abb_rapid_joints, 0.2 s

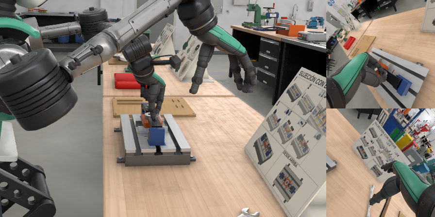R joints 112 90 -73 112 -93 82 -158, 467 -401 258, 0 1 -100, 100 0 0, 96, tips 15 -12 123, 21 106 124, 4 106 125, -13 107 122, -28 104 102. L joints 112 -2 -97 90 76 -109 132, 456 -82 112, -1 0 -100, -71 -71 0, 5, tips 17 -31 124, 17 -58 125, 6 -45 63, -10 -43 56, -22 -42 51. Torso joints 204. Base. Camera 32 -1099 437, 39 88 -27, 92 -39 4
T_ROB_R: MoveAbsJ [111.8,89.6,-73.0,111.7,-92.7,82.4,-157.7], vmax, fine, tool0;
T_ROB_R: g_MoveTo 96.0;
T_ROB_R: Set_thumb [15.0,-12.1,123.1];
T_ROB_R: Set_index [21.1,105.7,124.2];
T_ROB_R: Set_middle [4.0,106.3,125.3];
T_ROB_R: Set_ring [-12.5,106.7,121.6];
T_ROB_R: Set_little [-28.1,104.4,102.2];
T_ROB_L: MoveAbsJ [111.8,-2.2,-97.0,89.5,75.7,-109.1,132.4], vmax, fine, tool0;
T_ROB_L: g_MoveTo 5.4;
T_ROB_L: Set_thumb [17.1,-31.1,124.2];
T_ROB_L: Set_index [16.7,-58.1,124.9];
T_ROB_L: Set_middle [6.5,-45.1,63.0];
T_ROB_L: Set_ring [-10.5,-42.8,56.1];
T_ROB_L: Set_little [-22.0,-41.8,50.9];
Set_torso [204.0];
Set_base [0.0,0.0,0.0];

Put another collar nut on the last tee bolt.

T_ROB_L: MoveAbsJ [111.5,-2.2,-97.2,89.7,75.5,-109.0,132.7], vmax, fine, tool0;
T_ROB_L: g_MoveTo 0.0;
T_ROB_L: Set_thumb [17.1,-43.1,120.2];
T_ROB_L: Set_index [18.2,-46.6,120.5];
T_ROB_L: Set_middle [6.4,-45.1,63.0];
T_ROB_L: Set_ring [-10.7,-43.1,56.0];
T_ROB_L: Set_little [-21.6,-41.8,50.8];
